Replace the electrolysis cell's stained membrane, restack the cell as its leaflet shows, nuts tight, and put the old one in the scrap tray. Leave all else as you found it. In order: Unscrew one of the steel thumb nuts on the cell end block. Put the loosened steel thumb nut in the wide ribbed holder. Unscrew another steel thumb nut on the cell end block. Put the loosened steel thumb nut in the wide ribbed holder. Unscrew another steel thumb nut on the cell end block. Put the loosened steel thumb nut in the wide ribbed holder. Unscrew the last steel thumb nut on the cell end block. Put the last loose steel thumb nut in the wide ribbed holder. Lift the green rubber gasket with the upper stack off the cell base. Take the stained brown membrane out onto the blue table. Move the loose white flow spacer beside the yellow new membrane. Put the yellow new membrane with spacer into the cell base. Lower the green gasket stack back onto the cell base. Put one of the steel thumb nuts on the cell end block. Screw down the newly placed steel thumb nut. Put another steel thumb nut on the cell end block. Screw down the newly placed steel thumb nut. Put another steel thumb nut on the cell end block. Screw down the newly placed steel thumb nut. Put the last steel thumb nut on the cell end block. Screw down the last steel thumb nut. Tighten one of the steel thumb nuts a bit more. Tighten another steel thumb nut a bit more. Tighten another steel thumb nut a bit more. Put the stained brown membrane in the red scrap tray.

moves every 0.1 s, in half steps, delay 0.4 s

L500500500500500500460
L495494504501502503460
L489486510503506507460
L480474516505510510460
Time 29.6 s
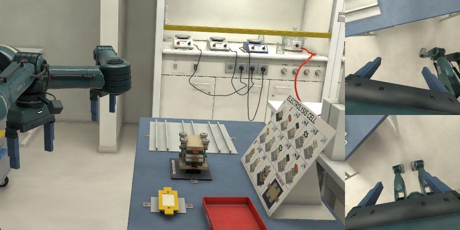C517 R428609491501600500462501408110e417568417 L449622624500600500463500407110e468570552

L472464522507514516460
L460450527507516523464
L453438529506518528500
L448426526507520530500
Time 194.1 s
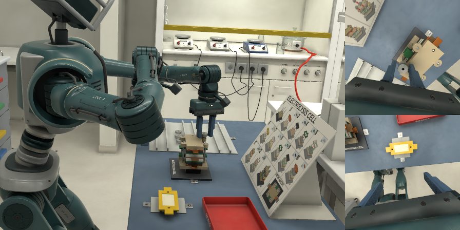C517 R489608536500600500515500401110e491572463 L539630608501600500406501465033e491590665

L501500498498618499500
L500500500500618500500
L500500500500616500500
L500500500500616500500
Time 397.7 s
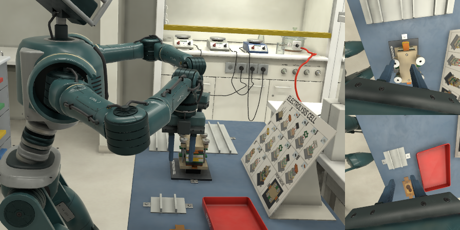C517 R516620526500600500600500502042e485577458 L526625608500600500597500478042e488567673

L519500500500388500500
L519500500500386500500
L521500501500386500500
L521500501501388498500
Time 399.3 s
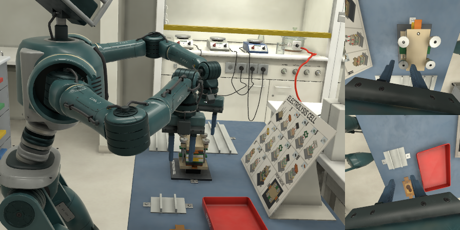C517 R516620526500600500600500502042e485577458 L538628608501600500401501512042e491563666

hold
hold
L500500500500502500460
L500500500500502500460
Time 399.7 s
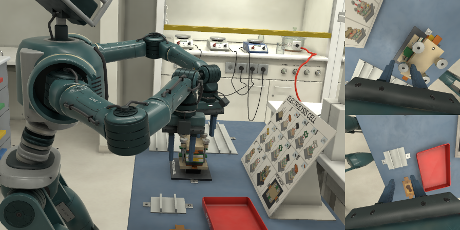C517 R516620526500600500600500502042e485577458 L538631608501600500407501463042e491563665

L500500500500500500461
L500500500
hold
L503500502
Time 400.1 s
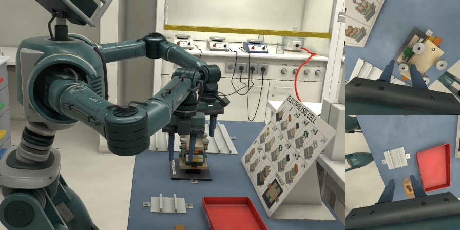C517 R516620526500600500600500502042e485577458 L538631608501600500407501462039e491563665

L503500502500508500500
L503500502500546500500
L503500502500590500500
L503500502500614500500
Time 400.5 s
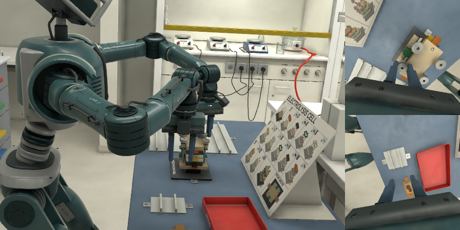C517 R516620526500600500600500502042e485577458 L538631608501600500407501462025e491563665

L505500503500618500500
L505500503500618500500
L506500502498620499500
L506500502499620497500
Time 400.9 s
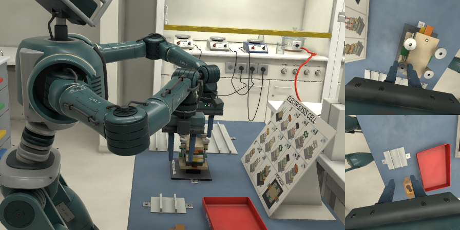C517 R516620526500600500600500502042e485577458 L538631608501600500400501503025e491564666

L508500503499620497500e500498500
L509500501499618497500
L509500501499618497500
L508500498498618499500
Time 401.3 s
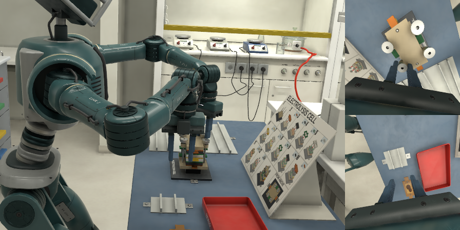C517 R516620526500600500600500502042e485577458 L537631608500600500436500577025e491566666

L508500498498620499500
L508500498497620498500
L508500498497620498500
L508500495497620498500
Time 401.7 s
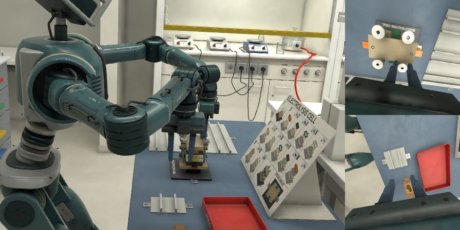C517 R516620526500600500600500502042e485577458 L537631608500600500515500599025e491567666

L504500498498620499500
L502500501498620499500
L502500504500622500500
L504500505500622500500e501498498
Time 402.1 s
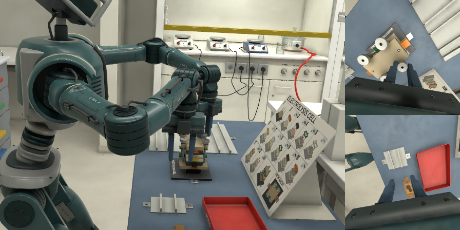C517 R516620526500600500600500502042e485577458 L538631608500600500584500554025e491568666

L505500503500622500500
L504500500499624497500
L506500499499622497500
L504500498498624499500
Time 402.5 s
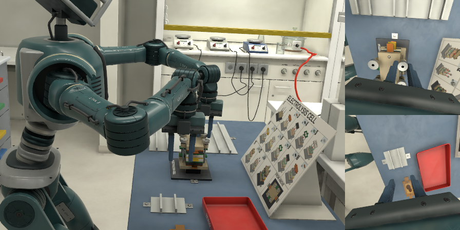C517 R516620526500600500600500502042e485577458 L538631608500600500597500474026e491570667

L502500497500622500500
L501500498500622500500
L501500498500614500500
L501500498500574500500
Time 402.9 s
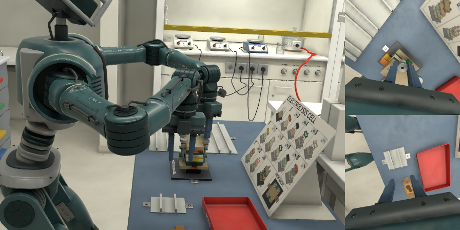C517 R516620526500600500600500502042e485577458 L538631608501600500544500410025e491570667

L500500500500532500500
hold
hold
hold
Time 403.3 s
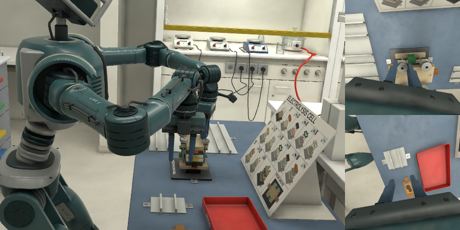C517 R516620526500600500600500502042e485577458 L538631608501600500467501406025e491571667

L499500502500542500500
L499500502500578500500
L500500500500562500500
L502500501500528500500
hold
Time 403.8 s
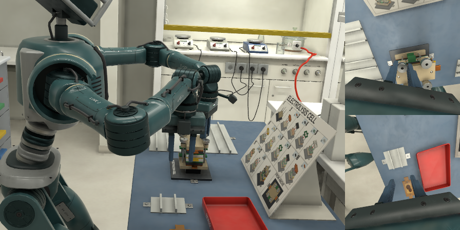C517 R516620526500600500600500502042e485577458 L538631608501600500461501408025e491571667

hold
L501500503500500500515
L501500503500500500508
hold
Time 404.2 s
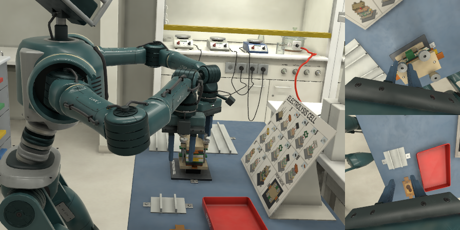C517 R516620526500600500600500502042e485577458 L538631608501600500430500428025e491572667

hold
hold
hold
L500496500500478500509e502490497
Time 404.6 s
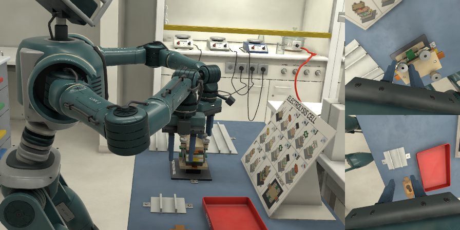C517 R516620526500600500600500502042e485577458 L538631608501600500430500429037e491572667

L500488500500450500500
L501482498500420500500
L498478499500402500500
L498476499500392500500
L497478498500390500500
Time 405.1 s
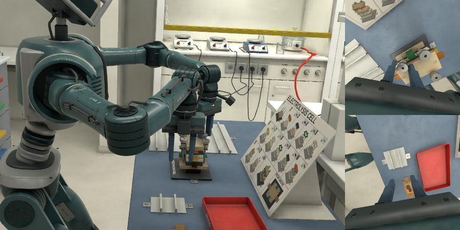C517 R516620526500600500600500502042e485577458 L538631608501600500434500425033e491571667

L491488492502390501500
L485496486502390501500e503488492
L482500484502388501500e502488494
L482500484500388500500e499488497
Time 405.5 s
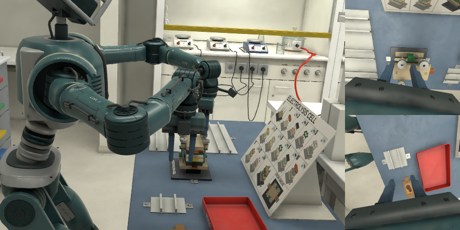C517 R516620526500600500600500502042e485577458 L538626608501600500493500400042e491568667

L482500484500390500500
L482500484500390500500
L482500484500388500500
L482500484500388500500
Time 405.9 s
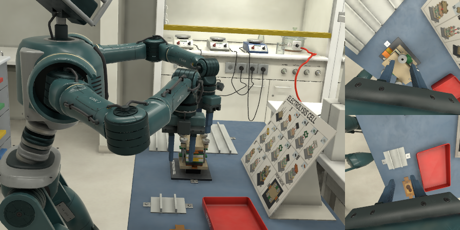C517 R516620526500600500600500502042e485577458 L535625606500600501566501425042e491566666

L482500484500390500500
L482500484502390501500
L482500484502390501500
L482498484500390500500
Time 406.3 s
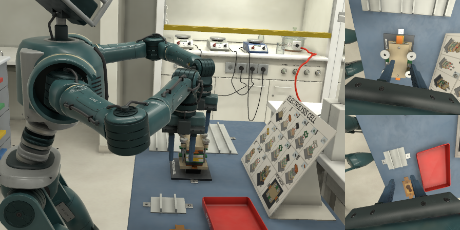C517 R516620526500600500600500502042e485577458 L532625602500600500600500495042e491564665

L482500484500388500500e499480494
L482500484500388500500e500480493
L482500484500388500500
L482500484500390500500
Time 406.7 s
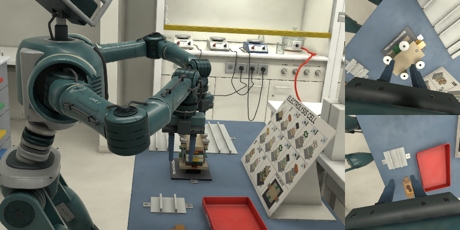C517 R516620526500600500600500502042e485577458 L528625599500600500574500567042e491563664

L482500484500390500500
L485500483501390498500
L489508488500388500500
L495518497502388501500
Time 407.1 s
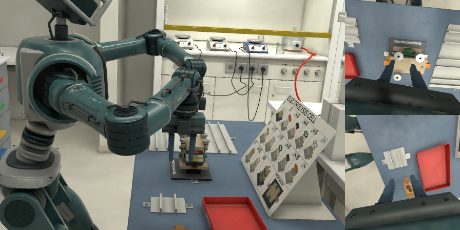C517 R516620526500600500600500502042e485577458 L524625596500600499503501600042e491560663

L498522499500390500500e501492491
L500522500500394500500e501492491
L500518500500412500500e502496494
L500514500500436500500e500496496
